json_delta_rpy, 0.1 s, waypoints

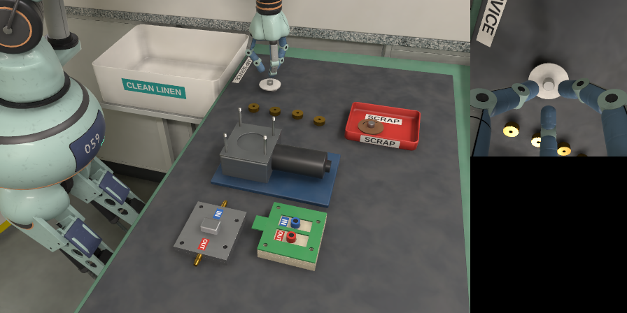R 433 266 69, 0 0 -100, 99 -11 0, 25, tips 0 -20 146, 18 10 146, -18 10 146. Base. Camera 595 -674 603, -21 73 -66, 97 23 -6

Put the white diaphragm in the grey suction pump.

{"arm": {"position": {"x": 1.3, "y": -3.5, "z": -29.7}, "grip": 0.18, "thumb": {"thumb_x": 0.0, "thumb_y": -0.7, "thumb_z": 0.1}, "index": {"index_x": 1.0, "index_y": 0.9, "index_z": 0.2}, "middle": {"middle_x": -0.4, "middle_y": 0.4, "middle_z": 0.1}}, "base": {"forward": -0.5, "left": -0.2, "turn_left": 0.0}}
